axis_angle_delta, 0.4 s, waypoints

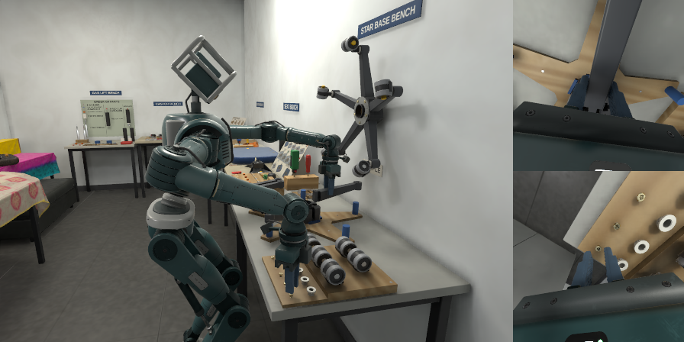R 259 -531 39, 1 0 -100, 62 78 1, 20. L 568 -23 119, -2 0 -100, 3 -100 0, 33. Base. Camera 53 -1190 500, 17 96 -23, 99 -17 0

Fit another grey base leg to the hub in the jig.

right position: 0.0 0.1 0.1
left position: 0.2 0.2 -0.7; rotation: -0.38 -0.92 0.09 0.4; gripper: 0.1
